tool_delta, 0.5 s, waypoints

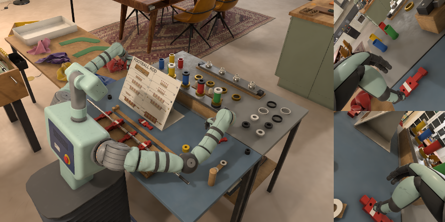R 232 1021 1063, -1 100 1, -35 -1 94, 56, tips 12 5 104, 18 73 105, 3 74 105. L -236 991 1665, 0 100 -1, -76 -1 -66, 56, tips 12 -5 104, 18 -74 105, 4 -74 105. Base. Camera 1089, 0 64 77, 100 0 0

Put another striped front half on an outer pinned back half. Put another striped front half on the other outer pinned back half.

R457482533501500509501t500500500i500500500m500500500 L504485559501499488501t500500500i500500500m500500500 B500500500
